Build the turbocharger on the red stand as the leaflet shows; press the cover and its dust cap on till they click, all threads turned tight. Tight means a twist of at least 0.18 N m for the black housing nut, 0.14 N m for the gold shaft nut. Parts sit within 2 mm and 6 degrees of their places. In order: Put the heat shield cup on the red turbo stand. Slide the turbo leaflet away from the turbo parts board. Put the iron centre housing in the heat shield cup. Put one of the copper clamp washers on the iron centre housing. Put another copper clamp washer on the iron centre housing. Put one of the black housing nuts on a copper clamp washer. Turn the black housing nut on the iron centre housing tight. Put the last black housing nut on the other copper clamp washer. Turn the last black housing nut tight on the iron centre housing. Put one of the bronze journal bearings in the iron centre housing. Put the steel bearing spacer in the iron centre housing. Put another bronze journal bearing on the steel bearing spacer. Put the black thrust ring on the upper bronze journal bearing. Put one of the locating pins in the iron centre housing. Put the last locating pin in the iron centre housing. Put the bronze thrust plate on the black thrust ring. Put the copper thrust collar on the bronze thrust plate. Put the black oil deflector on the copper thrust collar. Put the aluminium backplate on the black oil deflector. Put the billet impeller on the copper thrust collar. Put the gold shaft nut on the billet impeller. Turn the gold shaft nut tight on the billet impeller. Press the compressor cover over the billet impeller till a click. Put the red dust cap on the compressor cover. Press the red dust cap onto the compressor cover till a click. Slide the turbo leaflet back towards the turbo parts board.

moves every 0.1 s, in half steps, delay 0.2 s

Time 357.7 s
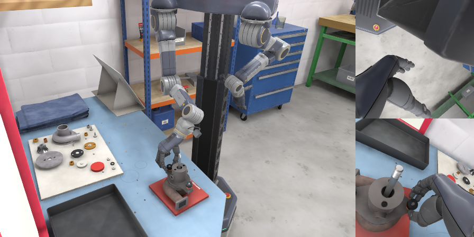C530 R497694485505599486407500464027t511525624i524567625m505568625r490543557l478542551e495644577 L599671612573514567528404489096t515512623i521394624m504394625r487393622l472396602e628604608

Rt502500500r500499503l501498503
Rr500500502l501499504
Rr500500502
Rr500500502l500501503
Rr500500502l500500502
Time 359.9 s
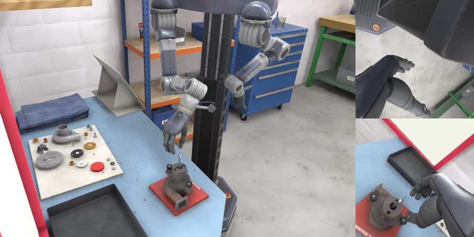C530 R505663474498600494438494422033t515523624i523571625m506571625r490540566l478539559e497640568 L599671612573514567528404489096t515512623i521394624m504394625r487393622l472396602e628604608

R534498460503468509500
R531508463504466507500
R527514467504466507500
R522524474504468507500
R516534482504468507500
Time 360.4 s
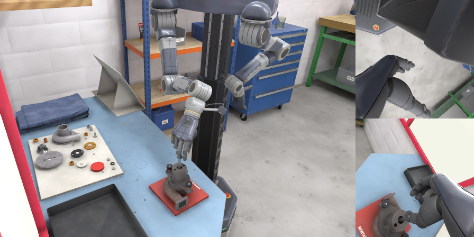C530 R513663464491600497466494406033t515523624i523571625m506571625r490540566l478539559e498635560 L599671612573514567528404489096t515512623i521394624m504394625r487393622l472396602e628604608

R509544489504466507500
R506552495504466507500
R503556497504468507500
R501556499503468506500
R503554500503470506500
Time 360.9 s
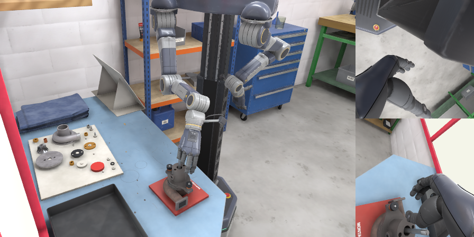C530 R516676460484599498498498400033t515523624i523571625m506571625r490540566l478539559e495635560 L599671612573514567528404489096t515512623i521394624m504394625r487393622l472396602e628604608

R501548501503474506500
R501526501501484504500
hold
hold
hold
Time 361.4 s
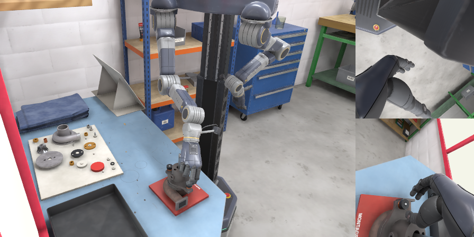C530 R516686459480598497517500401033t515523624i523571625m506571625r490540566l478539559e494636560 L599671612573514567528404489096t515512623i521394624m504394625r487393622l472396602e628604608

hold
R499500501
R499506501t501502500i500498500
R500516500t501510498i500495499m500496499r500500498l501501499
R501522501t501503500i500498500m500499500r500499500l501500500
R501522501t501511498i500494499m500494499r500500498l500500498
R501520501t499496501i500502500m500501501r500500501l500500501
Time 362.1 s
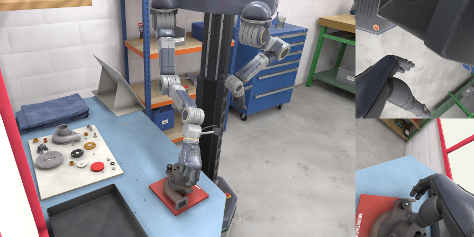C530 R516689459480598497516500401026t515528623i523568625m506569624r490540565l479539559e494636560 L599671612573514567528404489096t515512623i521394624m504394625r487393622l472396602e628604608

R499518501
R499514501t500493502
R499508501t500496501
Rt500499500
hold
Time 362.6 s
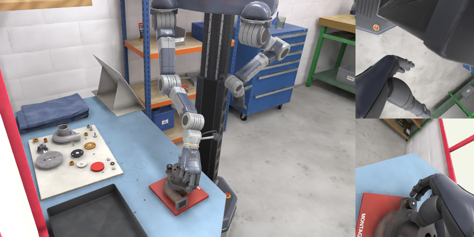C530 R516694459480598497516500401030t515524624i523569625m506569625r490540566l479539560e494635559 L599671612573514567528404489096t515512623i521394624m504394625r487393622l472396602e628604608

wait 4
R499498501
hold
hold
Rt500504500i500497500m500495500
hold
Rt500504500i500497500m500495500
R500498503t500501500i500497500m500495500
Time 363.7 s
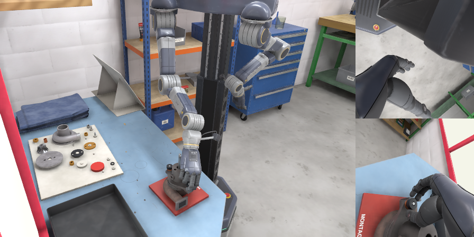C530 R516694459480598497516500401025t515527624i523567625m506566625r490540566l479539560e494635559 L599671612573514567528404489096t515512623i521394624m504394625r487393622l472396602e628604608

Rt500499500i500497500m500495500
Ri500497500m500498500
Ri500496500m500500499
hold
Rt500502500i500501500m500498499
Rt501513497i499496499m500493498r500500498l500500498
Rt502520494i499492497m500489496r500500497
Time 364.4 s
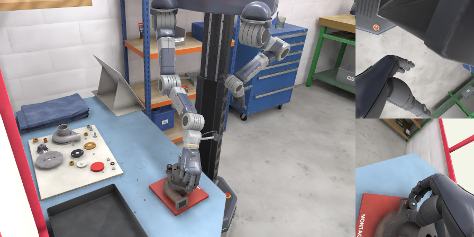C530 R517694459480598497516500401020t515528624i524563625m506562625r490540566l479539559e494635559 L599671612573514567528404489096t515512623i521394624m504394625r487393622l472396602e628604608

Rt502516495m500491496l501500497
Rt502518494i499491497m500489495r500500497
Rt502521493i498490497m499488495r500500497l501501497
hold
Rt501521493r500500497l500500498
Rl500500498
Rr500501497l500500498
